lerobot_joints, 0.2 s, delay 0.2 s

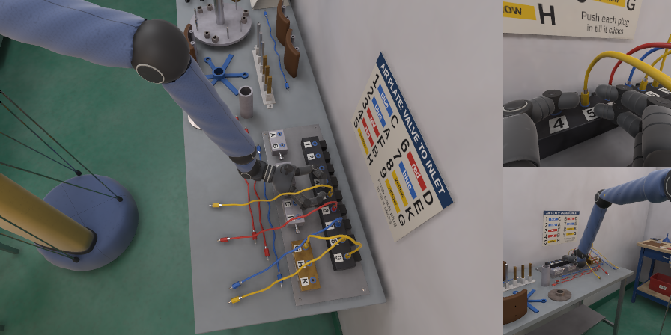R joints -13 85 -70 71 -10 -69 -85, 77 -1225 71, -8 -99 -12, -100 8 -3, 21, tips 0 -22 158, 15 21 160, -15 21 160. Torso joints 900. Base. Camera -386 -1089 1041, 46 11 -88, 20 -98 -1
{"j1.pos": -13.2, "j2.pos": 85.3, "j3.pos": -70.2, "j4.pos": 70.8, "j5.pos": -10.5, "j6.pos": -69.3, "j7.pos": -84.7, "grip.pos": 14, "thumb_x.pos": 0.0, "thumb_y.pos": -22.4, "thumb_z.pos": 158.4, "index_x.pos": 15.2, "index_y.pos": 21.0, "index_z.pos": 159.8, "middle_x.pos": -15.2, "middle_y.pos": 21.0, "middle_z.pos": 159.7, "t1.pos": 899.8, "forward.pos": 0.0, "left.pos": 0.0, "turn_left.pos": 0.0}

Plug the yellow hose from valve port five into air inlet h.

{"j1.pos": -14.6, "j2.pos": 92.6, "j3.pos": -69.5, "j4.pos": 83.5, "j5.pos": -18.2, "j6.pos": -65.7, "j7.pos": -75.6, "grip.pos": 13, "thumb_x.pos": 0.0, "thumb_y.pos": -22.1, "thumb_z.pos": 158.6, "index_x.pos": 15.2, "index_y.pos": 20.7, "index_z.pos": 159.8, "middle_x.pos": -15.2, "middle_y.pos": 20.1, "middle_z.pos": 159.7, "t1.pos": 899.5, "forward.pos": 0.0, "left.pos": 0.0, "turn_left.pos": 0.0}
